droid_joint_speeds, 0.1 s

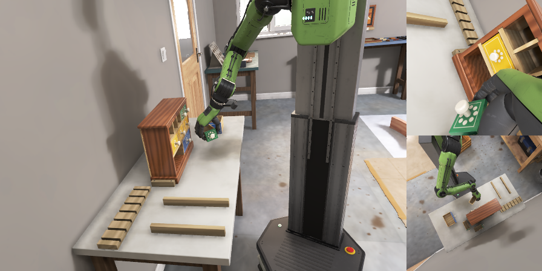R joints -40 42 120 -72 61, 218 -396 155, -29 -12 -95, 79 -59 -16, 46, tips 15 16 124, 20 77 125, 4 77 125, -13 77 122. Torso joints 913. Base. Camera 1100 250 663, -72 -56 -42, -57 81 -11

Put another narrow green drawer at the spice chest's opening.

[-0.19, 0.27, 0.28, 0.49, -0.52, 0.67, 0.000, 0.000, 0.000, 0.000, 0.000, 0.000, 0.000, 0.000, 0.000, 0.000, 0.000, 0.000, 0.000, 0.000, 0.000, 0.00]
